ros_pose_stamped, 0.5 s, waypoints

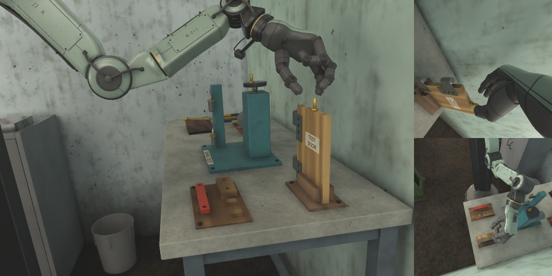R 764 37 246, 15 -65 -74, 97 23 0, 33, tips 19 30 149, 31 82 150, 8 82 150, -13 49 79. Camera 627 -657 339, -13 95 -27, 99 11 -8
pose: {position: {x: 0.7640, y: 0.0372, z: 0.2461}, orientation: {x: 0.578, y: 0.733, z: -0.223, w: 0.281}}
gripper: {position: 0.0329}
thumb: {thumb_x: 0.0194, thumb_y: 0.0301, thumb_z: 0.1488}
index: {index_x: 0.0305, index_y: 0.0820, index_z: 0.1500}
middle: {middle_x: 0.0080, middle_y: 0.0822, middle_z: 0.1498}
ring: {ring_x: -0.0132, ring_y: 0.0487, ring_z: 0.0792}

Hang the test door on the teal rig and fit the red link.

pose: {position: {x: 0.7662, y: 0.0288, z: 0.1825}, orientation: {x: 0.578, y: 0.733, z: -0.223, w: 0.281}}
gripper: {position: 0.0330}
thumb: {thumb_x: 0.0193, thumb_y: 0.0303, thumb_z: 0.1488}
index: {index_x: 0.0306, index_y: 0.0819, index_z: 0.1500}
middle: {middle_x: 0.0081, middle_y: 0.0822, middle_z: 0.1499}
ring: {ring_x: -0.0132, ring_y: 0.0487, ring_z: 0.0793}
